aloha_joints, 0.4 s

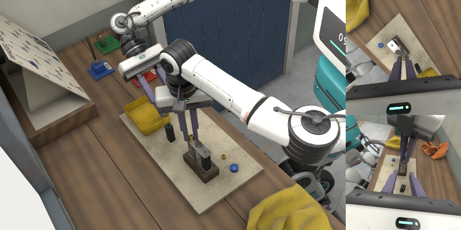R joints 97 32 -105 51 -26 87 -94, 552 -123 154, -24 75 -62, 95 30 0, 40. L joints 94 -2 -80 58 -92 100 138, 524 -32 129, 0 0 -100, 98 -20 0, 13. Torso joints 303. Camera 635 570 876, -8 -67 -73, -95 27 -14
[1.644, -0.026, -1.397, 1.013, -1.598, 1.753, 2.409, 0.10, 1.694, 0.554, -1.836, 0.883, -0.455, 1.518, -1.641, 0.31, 0.303]

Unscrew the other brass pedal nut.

[1.644, -0.026, -1.397, 1.013, -1.597, 1.753, 2.409, 0.22, 1.695, 0.554, -1.836, 0.884, -0.455, 1.518, -1.641, 0.31, 0.303]
